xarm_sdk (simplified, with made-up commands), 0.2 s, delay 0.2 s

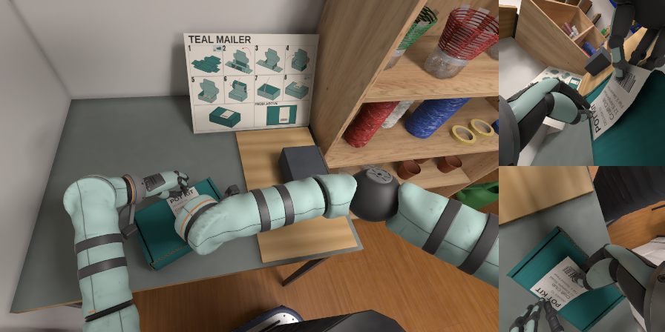R 478 125 96, 80 10 -59, -59 -7 -81, 0, tips 13 35 104, 17 41 105, 4 42 105. L 563 136 94, 8 -37 -93, -20 90 -38, 2, tips 13 -32 105, 18 -46 105, 3 -47 105. Base. Camera 253 164 654, 47 -32 -82, -43 -90 11
right.set_servo_cartesian([478.1, 125.4, 95.6, -126.1, 0.0, -83.0])
right.set_gripper_position(0)
right.move_thumb(13.1, 34.8, 103.5)
right.move_index(17.5, 41.2, 105.1)
right.move_middle(4.2, 41.9, 105.2)
left.set_servo_cartesian([563.4, 135.6, 94.0, -157.9, -0.2, -167.3])
left.set_gripper_position(22)
left.move_thumb(12.9, -31.7, 104.7)
left.move_index(17.7, -46.1, 105.1)
left.move_middle(3.4, -46.7, 104.7)
base.move(0.0, 0.0, 0.0)

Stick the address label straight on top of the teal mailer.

right.set_servo_cartesian([477.5, 126.3, 95.8, -126.1, 0.0, -83.0])
right.set_gripper_position(3)
right.move_thumb(17.7, 64.3, 85.7)
right.move_index(14.3, 18.1, 92.1)
right.move_middle(4.2, 30.6, 98.6)
left.set_servo_cartesian([563.3, 130.1, 81.3, -157.9, 0.0, -167.2])
left.set_gripper_position(19)
left.move_thumb(12.9, -32.1, 103.9)
left.move_index(18.0, -46.8, 105.5)
left.move_middle(3.4, -46.8, 104.5)
base.move(-0.1, -0.2, 0.0)
